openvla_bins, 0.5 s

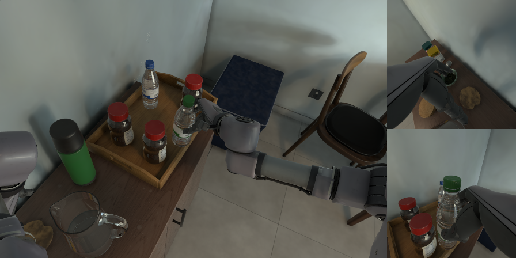R -22 -26 791, -65 32 69, 1 -90 43, 55, tips 14 14 124, 24 85 126, 5 84 125, -14 79 121, -35 79 110. L -416 187 583, -15 42 89, 59 -69 42, 96, tips 15 12 123, 26 -105 124, 5 -106 125, -16 -106 122, -40 -102 103. Base. Camera 828, 11 -61 -78

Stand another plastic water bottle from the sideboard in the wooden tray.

112 81 186 115 152 191 108 128 128 128 128 128 128 128 128 128 128 128 128 128 128 128 128 128 128 128 128 128 255 128 128 128 128 128 128 128 128 128 128 128 128 128 128 128 128 128 128
